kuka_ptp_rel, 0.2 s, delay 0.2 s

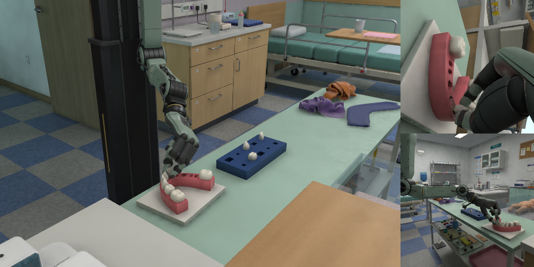R joints 27 -14 105 -22 -33 -25, 471 -275 69, 8 -68 -73, 99 -5 14, 0, tips 19 42 149, 22 69 151, 8 53 81, -13 50 72. Torso joints 755. Camera 1185 -882 605, -64 65 -41, 71 70 0

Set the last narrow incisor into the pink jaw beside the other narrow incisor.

PTP_REL {A1 0.02, A2 0.02, A3 -0.22, A4 -0.09, A5 0.20, A6 0.11}
GRIP(0.3)
SET_thumb({thumb_x -1.2, thumb_y -3.0, thumb_z 0.7})
SET_index({index_x -0.6, index_y 2.8, index_z 0.8})
